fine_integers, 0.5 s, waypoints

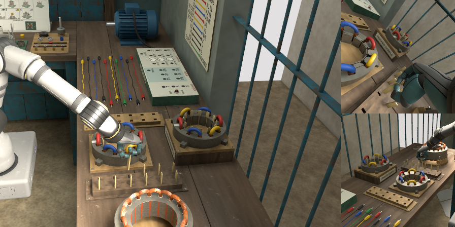R 496 -162 902, 1 0 -100, 99 17 1, 0, tips 14 32 90, 16 44 92, 6 37 56. Base. Camera 373 -1055 1637, 22 82 -53, 97 -21 7
49587,-16248,90177,20252,23970,147,0,1417,3201,8995,1589,4439,9151,569,3653,5581,0,0,0

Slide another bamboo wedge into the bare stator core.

48633,-12785,94640,14658,27639,672,0,1492,3715,8755,1689,3839,8851,572,3756,5330,-18,4,1
